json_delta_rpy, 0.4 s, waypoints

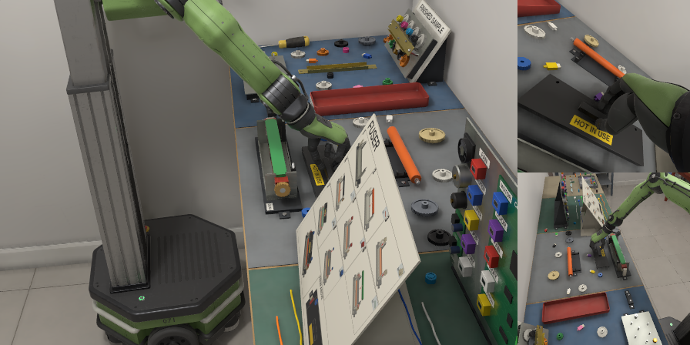R 445 -549 40, 0 0 -100, 100 -6 0, 18, tips 14 31 123, 23 63 125, 6 64 125, -10 43 56. Base. Camera 158 -1817 843, 8 84 -53, 99 -14 -6

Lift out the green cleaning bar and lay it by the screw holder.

{"arm": {"position": {"x": -0.3, "y": 0.8, "z": 97.7}, "rotation": {"roll": -0.1, "pitch": 0.1, "yaw": 0.0}, "grip": 0.22, "thumb": {"thumb_x": 1.0, "thumb_y": -2.0, "thumb_z": 1.0}, "index": {"index_x": 0.0, "index_y": 2.0, "index_z": 1.0}, "middle": {"middle_x": 0.0, "middle_y": 1.0, "middle_z": 0.0}, "ring": {"ring_x": 0.0, "ring_y": -2.2, "ring_z": 10.0}}, "base": {"forward": 0.1, "left": 0.0, "turn_left": 0.0}}
